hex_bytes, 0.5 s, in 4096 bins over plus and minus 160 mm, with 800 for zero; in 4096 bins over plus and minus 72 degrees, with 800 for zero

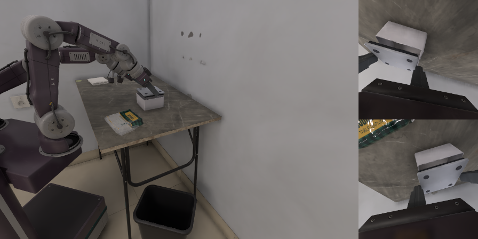R -99 326 858, 52 77 37, -52 -6 85, 0. L -176 326 974, 68 63 38, -53 7 84, 0. Camera 1184, 3 48 88, 100 -6 0

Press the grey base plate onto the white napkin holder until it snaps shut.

832848853800800800FFF83A85882E800800800FFF
